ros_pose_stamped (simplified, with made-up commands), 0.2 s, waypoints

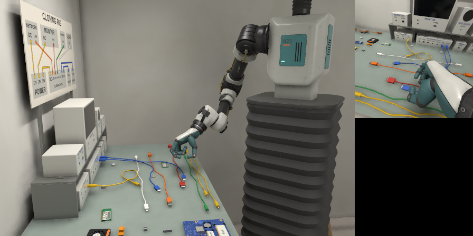R 255 -341 68, 41 31 -86, 60 -80 0, 12, tips 17 28 106, 17 67 108, 6 44 74, -10 41 66, -22 39 60. Base. Camera 1148 259 470, -80 -57 -21, -58 82 0
pose: {position: {x: 0.2547, y: -0.3409, z: 0.0682}, orientation: {x: -0.914, y: -0.304, z: -0.254, w: 0.084}}
gripper: {position: 0.0119}
thumb: {thumb_x: 0.0171, thumb_y: 0.0282, thumb_z: 0.1064}
index: {index_x: 0.0174, index_y: 0.0665, index_z: 0.1076}
middle: {middle_x: 0.0061, middle_y: 0.0436, middle_z: 0.0738}
ring: {ring_x: -0.0102, ring_y: 0.0405, ring_z: 0.0656}
little: {little_x: -0.0216, little_y: 0.0386, little_z: 0.0600}
base: {forward: 0.0000, left: 0.0000, turn_left: 0.000}

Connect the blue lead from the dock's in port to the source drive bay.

pose: {position: {x: 0.2553, y: -0.3408, z: 0.0533}, orientation: {x: -0.914, y: -0.304, z: -0.255, w: 0.084}}
gripper: {position: 0.0143}
thumb: {thumb_x: 0.0171, thumb_y: 0.0262, thumb_z: 0.1064}
index: {index_x: 0.0175, index_y: 0.0670, index_z: 0.1078}
middle: {middle_x: 0.0061, middle_y: 0.0438, middle_z: 0.0729}
little: {little_x: -0.0214, little_y: 0.0386, little_z: 0.0601}
base: {forward: 0.0000, left: 0.0001, turn_left: 0.000}
